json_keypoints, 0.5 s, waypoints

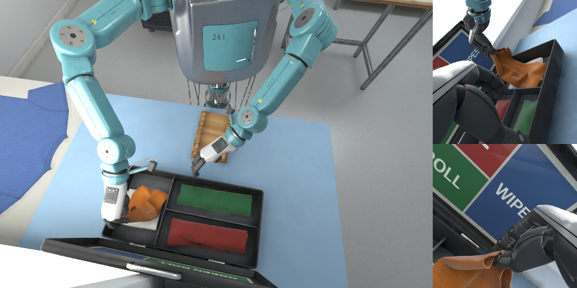R 649 -428 1008, 19 -8 -98, 90 -38 20, 0, tips 14 38 125, 22 50 126, 5 51 126. L 530 -164 1005, 9 -22 -97, -38 89 -24, 70, tips 15 -5 124, 21 -89 125, 4 -89 126. Base. Camera 802 -209 1683, -45 12 -89, 20 98 3
{"right": {"points": [626.9, -419.1, 1125.9, 640.4, -424.5, 1006.3, 658.4, -432.1, 1010.4], "thumb": [13.7, 38.5, 125.2], "index": [22.4, 50.1, 125.6], "middle": [5.2, 50.9, 126.2]}, "left": {"points": [518.7, -137.2, 1121.0, 512.7, -124.0, 993.8, 547.2, -203.8, 1015.4], "thumb": [14.9, -4.6, 124.2], "index": [21.4, -89.2, 125.5], "middle": [4.3, -89.2, 125.5]}, "base": [0.0, 0.0, 0.000]}

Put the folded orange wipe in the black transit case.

{"right": {"points": [641.2, -423.0, 1114.4, 655.1, -428.5, 994.9, 673.1, -436.0, 999.0], "thumb": [17.8, 62.3, 115.7], "index": [19.7, 36.7, 119.4], "middle": [5.1, 41.7, 121.5]}, "left": {"thumb": [14.8, -4.0, 124.3], "index": [21.4, -89.4, 125.5], "middle": [4.3, -89.4, 125.5]}, "base": [-0.2, -0.5, 0.000]}
